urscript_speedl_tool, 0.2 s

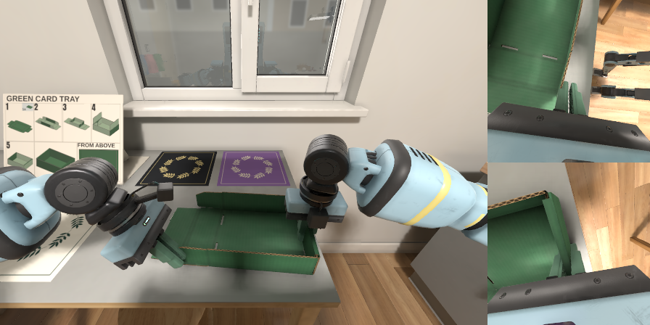R 145 372 282, 0 100 1, 100 0 -8, 9. L -131 351 212, 50 86 -4, -8 0 -100, 4. Base. Head 0 31. Camera 1174, 0 52 85, 100 0 0

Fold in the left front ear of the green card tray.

speedl(in_tool([0.000, 0.000, 0.000, 0.00, 0.00, 0.00]), a=5) # right
rq_move(237) # right
speedl(in_tool([0.003, -0.066, -0.003, 0.00, 0.00, 0.00]), a=5) # left
rq_move(238) # left
set_base([0.000, 0.000, 0.00])
set_head([0.00, 0.00])
